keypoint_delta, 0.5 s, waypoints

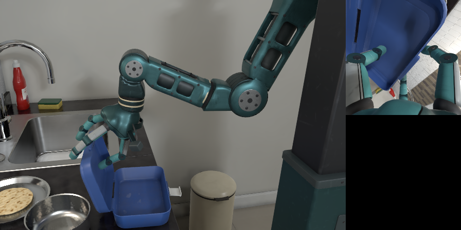R -202 368 663, -73 68 -9, -67 -73 -9, 87, tips 0 -52 153, 45 26 153, -45 26 153. Camera 525, 1 38 93, 100 -2 0

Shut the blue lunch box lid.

R567495509507504501499499500i500500500m500500500
